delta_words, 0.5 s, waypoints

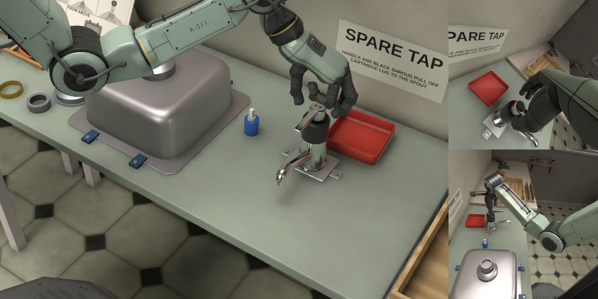R 177 803 973, -1 100 0, 93 1 -37, 57, tips 20 17 149, 30 94 150, 8 94 150, -13 48 80. Camera 974, -1 69 72, 100 1 0

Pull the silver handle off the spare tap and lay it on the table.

R left 1 down 15 tipaway 0 close 16t500508500i500490500m500490500r500500499
